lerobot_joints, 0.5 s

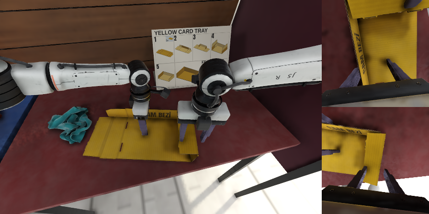R joints 104 33 -110 118 -85 74 -95, 374 -112 74, 0 0 -100, -5 -100 0, 63. L joints 87 20 -101 87 88 -78 -24, 475 65 14, 0 0 -100, -100 3 0, 84. Torso joints 330. Base. Head 0 49. Camera 147 0 496, 66 0 -75, 0 -100 0
{"right_j1.pos": 104.4, "right_j2.pos": 33.1, "right_j3.pos": -110.2, "right_j4.pos": 117.9, "right_j5.pos": -85.0, "right_j6.pos": 73.6, "right_j7.pos": -95.4, "right_grip.pos": 49, "left_j1.pos": 87.2, "left_j2.pos": 20.2, "left_j3.pos": -101.0, "left_j4.pos": 87.4, "left_j5.pos": 88.2, "left_j6.pos": -77.9, "left_j7.pos": -24.3, "left_grip.pos": 66, "t1.pos": 330.0, "forward.pos": 0.0, "left.pos": 0.0, "turn_left.pos": 0.0, "pan.pos": -0.1, "tilt.pos": 48.7}

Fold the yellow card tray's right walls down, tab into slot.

{"right_j1.pos": 98.3, "right_j2.pos": 31.7, "right_j3.pos": -114.3, "right_j4.pos": 116.1, "right_j5.pos": -92.5, "right_j6.pos": 68.9, "right_j7.pos": -94.0, "right_grip.pos": 49, "left_j1.pos": 86.7, "left_j2.pos": 20.6, "left_j3.pos": -101.9, "left_j4.pos": 88.7, "left_j5.pos": 86.2, "left_j6.pos": -76.4, "left_j7.pos": -22.7, "left_grip.pos": 65, "t1.pos": 328.9, "forward.pos": 0.0, "left.pos": 0.0, "turn_left.pos": 0.0, "pan.pos": -0.1, "tilt.pos": 48.6}
